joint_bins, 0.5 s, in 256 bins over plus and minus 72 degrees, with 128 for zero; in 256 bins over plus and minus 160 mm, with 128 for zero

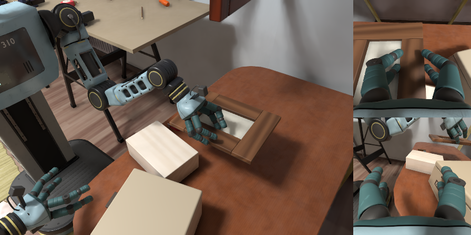R joints 10 25 -12 94 104 -85 4, 421 -74 145, -10 97 -20, 99 13 11, 112, tips 19 -66 131, 19 66 131, -19 66 131, -19 -66 131. L joints 26 -5 9 101 -4 -76 80, 645 278 192, 77 6 -64, 4 -100 -4, 35, tips 19 26 131, 19 -25 131, -19 -34 132, -19 33 132. Torso joints 447. Camera 896 -156 697, -50 55 -67, 78 63 -6

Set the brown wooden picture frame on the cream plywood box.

128 128 128 128 128 128 128 255 128 128 128 128 128 128 128 128 128 128 128 128 96 124 97 165 105 117 150 81 128 128 128 128 128 128 128 128 128 128 128 128 128
